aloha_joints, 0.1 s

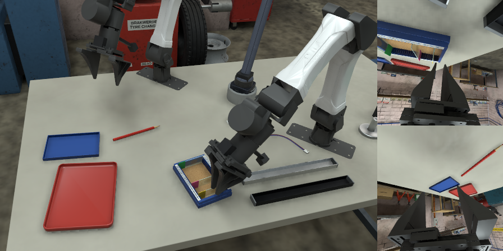R joints -4 -21 125 44 84 -14, 329 -310 122, 53 8 -84, -19 98 -3, 75. L joints 19 9 121 8 82 -9, 452 149 47, 59 -35 -73, 51 86 0, 17. Camera 960 353 664, -68 -39 -62, -54 84 5
[0.328, 0.151, 2.115, 0.131, 1.431, -0.153, 0.23, -0.069, -0.374, 2.181, 0.777, 1.459, -0.238, 1.00]

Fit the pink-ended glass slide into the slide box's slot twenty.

[0.328, 0.167, 2.141, 0.092, 1.430, -0.154, 0.23, -0.069, -0.374, 2.181, 0.777, 1.459, -0.238, 1.00]
